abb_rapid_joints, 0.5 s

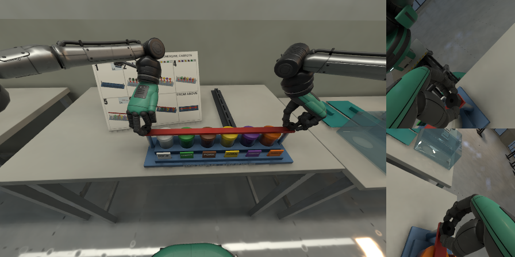R joints 128 57 -117 105 84 -115 145, 466 -353 119, 0 0 -100, -26 -97 0, 22, tips 16 28 124, 25 65 125, 6 64 125, -10 43 56, -22 41 51. L joints 116 24 -107 75 128 -116 -143, 472 139 121, -1 2 -100, 97 -25 -1, 21, tips 14 -29 123, 25 -63 125, 6 -67 125, -10 -43 56, -22 -41 51. Torso joints 208. Base. Head -2 34. Camera 161 -4 409, 72 -3 -70, -4 -100 1
T_ROB_R: MoveAbsJ [127.6,57.3,-117.0,105.1,83.6,-114.8,145.3], vmax, fine, tool0;
T_ROB_R: g_MoveTo 21.5;
T_ROB_R: Set_thumb [16.2,28.0,123.8];
T_ROB_R: Set_index [25.3,65.0,125.3];
T_ROB_R: Set_middle [6.0,64.1,125.0];
T_ROB_R: Set_ring [-10.2,42.6,55.8];
T_ROB_R: Set_little [-21.9,41.5,50.7];
T_ROB_L: MoveAbsJ [115.6,24.4,-107.3,74.6,127.7,-115.7,-143.2], vmax, fine, tool0;
T_ROB_L: g_MoveTo 21.3;
T_ROB_L: Set_thumb [13.5,-28.7,123.4];
T_ROB_L: Set_index [24.8,-63.2,124.9];
T_ROB_L: Set_middle [6.0,-66.9,124.8];
T_ROB_L: Set_ring [-10.5,-42.7,56.0];
T_ROB_L: Set_little [-21.8,-41.5,51.3];
Set_torso [207.7];
Set_base [0.0,0.0,0.0];
Set_head [-2.3,34.5];

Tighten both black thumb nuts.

T_ROB_R: MoveAbsJ [128.0,58.3,-117.2,106.9,81.5,-113.8,142.0], vmax, fine, tool0;
T_ROB_R: g_MoveTo 8.0;
T_ROB_R: Set_thumb [16.7,33.1,122.2];
T_ROB_R: Set_index [24.3,62.2,124.3];
T_ROB_R: Set_middle [6.0,61.7,124.1];
T_ROB_R: Set_ring [-10.3,42.8,55.5];
T_ROB_R: Set_little [-21.5,41.5,50.7];
T_ROB_L: MoveAbsJ [115.3,25.1,-106.8,74.2,128.5,-114.5,-141.3], vmax, fine, tool0;
T_ROB_L: g_MoveTo 7.9;
T_ROB_L: Set_thumb [13.2,-33.1,122.4];
T_ROB_L: Set_index [24.2,-60.9,124.5];
T_ROB_L: Set_middle [6.7,-63.5,123.9];
T_ROB_L: Set_ring [-10.7,-42.9,55.7];
T_ROB_L: Set_little [-21.1,-40.6,52.1];
Set_base [-0.1,-0.1,0.0];
Set_head [-2.1,34.4];
